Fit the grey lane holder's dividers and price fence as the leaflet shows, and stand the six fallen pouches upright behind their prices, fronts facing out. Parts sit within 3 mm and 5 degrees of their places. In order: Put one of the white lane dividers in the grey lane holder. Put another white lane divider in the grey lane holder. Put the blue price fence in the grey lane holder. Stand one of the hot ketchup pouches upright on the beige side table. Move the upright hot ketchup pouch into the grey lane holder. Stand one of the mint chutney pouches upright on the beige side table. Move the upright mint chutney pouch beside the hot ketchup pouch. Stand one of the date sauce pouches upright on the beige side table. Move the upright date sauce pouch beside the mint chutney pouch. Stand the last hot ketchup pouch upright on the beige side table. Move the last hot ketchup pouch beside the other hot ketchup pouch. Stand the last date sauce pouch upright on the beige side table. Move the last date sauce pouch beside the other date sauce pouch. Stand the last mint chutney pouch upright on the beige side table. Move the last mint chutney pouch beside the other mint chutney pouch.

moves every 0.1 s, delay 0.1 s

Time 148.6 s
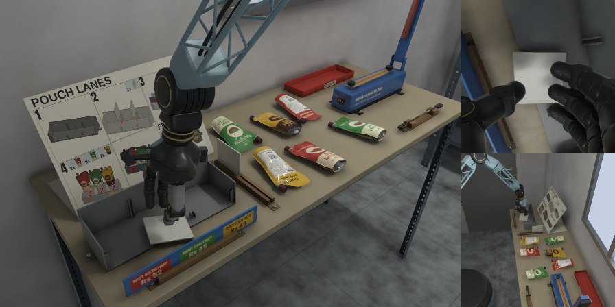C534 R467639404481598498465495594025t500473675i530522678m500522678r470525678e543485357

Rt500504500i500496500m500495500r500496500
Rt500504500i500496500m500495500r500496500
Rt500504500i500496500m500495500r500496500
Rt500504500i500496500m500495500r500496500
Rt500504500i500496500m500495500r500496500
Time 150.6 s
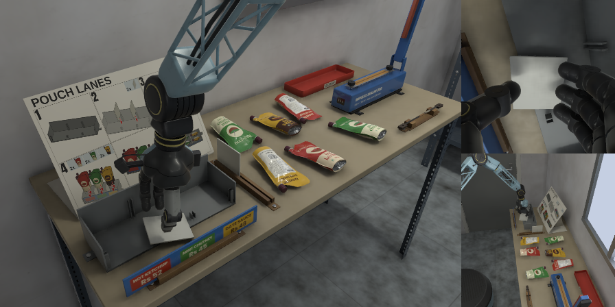C534 R465643404485599499463495593051t500462676i530536678m500536678r470536678e538490355

R496505500t500488500i500512500m500512500r500512500
R497505500500499499500t500487500i500512500m500512500r500512500
R498505500500500498500t500487500i500512500m500512500r500512500
R498503500
hold
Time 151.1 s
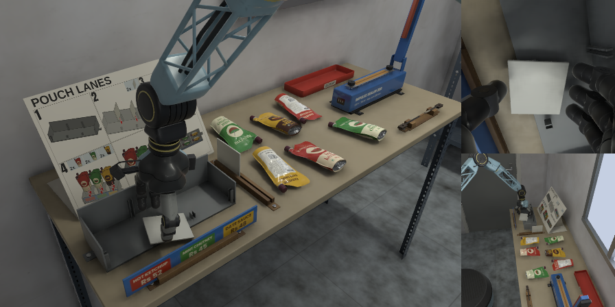C534 R463645404488599500462496592085t500445676i530554678m500554678r470554678e536494354

hold
hold
hold
R500505500
R500510500
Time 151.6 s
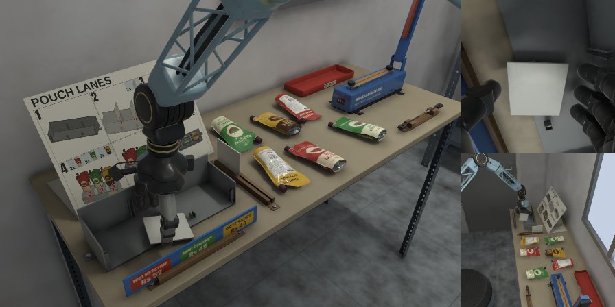C534 R463646404488599500462496592092t500441676i530556678m500556678r470557678e536494354

R500513500501499500500
R501512501
R501511500
R500510501
R500507500
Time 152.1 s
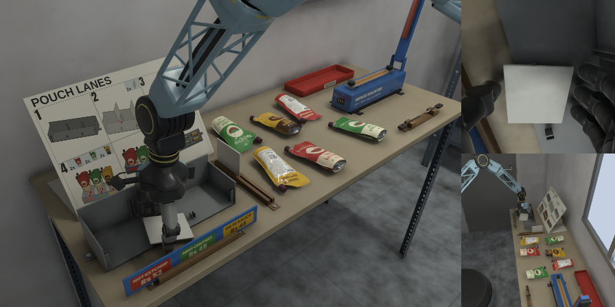C534 R463652404488599500461495592092t500441676i530556678m500556678r470557678e534498355

hold
hold
hold
Rt500504500i500496500m500497500r500496501
Rt500505500i500495500m500495500r500494501
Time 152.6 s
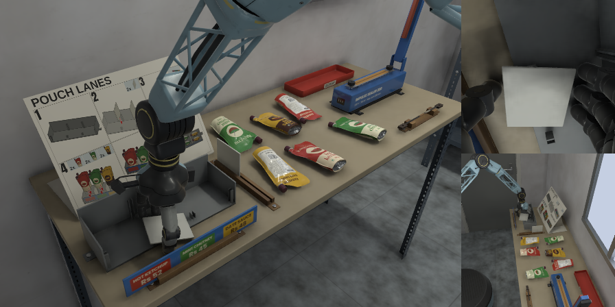C534 R463653404488599501461494592091t500442676i530556678m500556678r470557677e533498355

Rt500505500i500495500
Rt500505500i500495500m500495500
Rt500505500i500495500m500495500
Rt500499500i500499500m500495500r500495500
Rt500502500m500499500r500498500
Rt500506500i500498500m500499500r500497500
Rt500508500
